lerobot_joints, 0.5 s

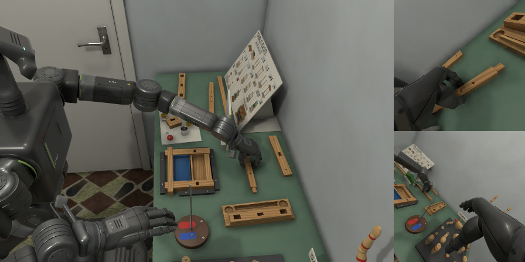R joints 96 104 -70 135 -84 45 -169, 371 -318 313, 38 18 -91, 83 38 42, 96, tips 15 -12 123, 21 106 124, 4 106 125, -13 107 122, -28 104 102. L joints 77 8 -83 39 52 -50 43, 713 100 17, 1 0 -100, -100 -1 -1, 19, tips 15 -30 125, 24 -65 125, 7 -64 126, -10 -40 66, -21 -39 60. Torso joints 275. Base. Camera 461 -706 1021, 5 71 -71, 100 -7 0
{"right_j1.pos": 95.8, "right_j2.pos": 104.1, "right_j3.pos": -70.2, "right_j4.pos": 135.1, "right_j5.pos": -84.5, "right_j6.pos": 45.0, "right_j7.pos": -168.6, "right_grip.pos": 100, "right_thumb_x.pos": 15.0, "right_thumb_y.pos": -12.0, "right_thumb_z.pos": 123.1, "right_index_x.pos": 21.1, "right_index_y.pos": 105.6, "right_index_z.pos": 124.2, "right_middle_x.pos": 4.0, "right_middle_y.pos": 106.3, "right_middle_z.pos": 125.3, "right_ring_x.pos": -12.5, "right_ring_y.pos": 106.7, "right_ring_z.pos": 121.6, "right_little_x.pos": -28.1, "right_little_y.pos": 104.4, "right_little_z.pos": 102.2, "left_j1.pos": 77.0, "left_j2.pos": 8.4, "left_j3.pos": -83.2, "left_j4.pos": 39.2, "left_j5.pos": 51.8, "left_j6.pos": -49.9, "left_j7.pos": 42.6, "left_grip.pos": 20, "left_thumb_x.pos": 14.9, "left_thumb_y.pos": -30.3, "left_thumb_z.pos": 125.2, "left_index_x.pos": 23.7, "left_index_y.pos": -65.1, "left_index_z.pos": 125.3, "left_middle_x.pos": 6.8, "left_middle_y.pos": -64.4, "left_middle_z.pos": 126.1, "left_ring_x.pos": -9.8, "left_ring_y.pos": -40.1, "left_ring_z.pos": 66.1, "left_little_x.pos": -21.1, "left_little_y.pos": -38.8, "left_little_z.pos": 59.6, "t1.pos": 275.5, "forward.pos": 0.0, "left.pos": 0.0, "turn_left.pos": 0.0}

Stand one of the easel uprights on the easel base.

{"right_j1.pos": 95.8, "right_j2.pos": 104.1, "right_j3.pos": -70.2, "right_j4.pos": 135.0, "right_j5.pos": -84.5, "right_j6.pos": 45.0, "right_j7.pos": -168.6, "right_grip.pos": 100, "right_thumb_x.pos": 14.9, "right_thumb_y.pos": -12.0, "right_thumb_z.pos": 123.1, "right_index_x.pos": 21.1, "right_index_y.pos": 105.6, "right_index_z.pos": 124.3, "right_middle_x.pos": 3.9, "right_middle_y.pos": 106.3, "right_middle_z.pos": 125.3, "right_ring_x.pos": -12.6, "right_ring_y.pos": 106.7, "right_ring_z.pos": 121.6, "right_little_x.pos": -28.2, "right_little_y.pos": 104.3, "right_little_z.pos": 102.2, "left_j1.pos": 77.1, "left_j2.pos": 8.4, "left_j3.pos": -83.2, "left_j4.pos": 39.3, "left_j5.pos": 51.7, "left_j6.pos": -50.0, "left_j7.pos": 42.8, "left_grip.pos": 2, "left_thumb_x.pos": 17.7, "left_thumb_y.pos": -54.2, "left_thumb_z.pos": 116.5, "left_index_x.pos": 22.7, "left_index_y.pos": -54.6, "left_index_z.pos": 122.1, "left_middle_x.pos": 6.1, "left_middle_y.pos": -53.2, "left_middle_z.pos": 121.3, "left_ring_x.pos": -9.8, "left_ring_y.pos": -40.1, "left_ring_z.pos": 63.2, "left_little_x.pos": -20.2, "left_little_y.pos": -39.1, "left_little_z.pos": 56.1, "t1.pos": 275.5, "forward.pos": 0.0, "left.pos": -0.1, "turn_left.pos": 0.0}
